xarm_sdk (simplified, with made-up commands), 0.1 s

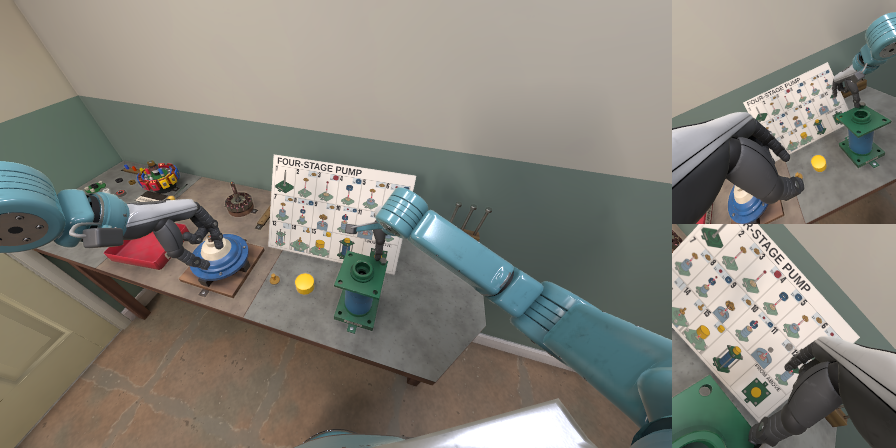R 506 -208 190, 0 0 -100, 94 -33 0, 58, tips 18 -2 125, 15 98 126, 7 44 74. L 418 141 341, -14 -31 -94, -91 42 0, 15, tips 15 -26 125, 15 -68 126, 7 -44 74. Base. Camera 113 -16 685, 68 -14 -72, -20 -98 0
right.set_servo_cartesian([505.9, -208.2, 189.8, -180.0, 0.0, 70.9])
right.set_gripper_position(513)
right.move_thumb(18.0, -1.9, 124.9)
right.move_index(15.1, 98.1, 125.5)
right.move_middle(6.6, 44.0, 74.4)
left.set_servo_cartesian([418.0, 141.4, 340.6, -179.9, -19.9, -115.0])
left.set_gripper_position(136)
left.move_thumb(15.2, -25.7, 124.6)
left.move_index(15.0, -68.2, 125.5)
left.move_middle(6.5, -43.9, 74.4)
base.move(0.0, 0.0, 0.0)

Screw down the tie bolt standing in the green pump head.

right.set_servo_cartesian([505.8, -210.7, 189.5, -180.1, -0.1, 71.1])
right.set_gripper_position(519)
right.move_thumb(12.7, -3.0, 125.1)
right.move_index(15.2, 98.0, 125.5)
right.move_middle(6.6, 44.0, 74.6)
left.set_servo_cartesian([418.0, 141.1, 340.7, -179.9, -19.9, -115.0])
left.set_gripper_position(135)
left.move_thumb(15.3, -25.8, 124.5)
left.move_index(15.0, -68.4, 125.3)
left.move_middle(6.5, -44.1, 74.0)
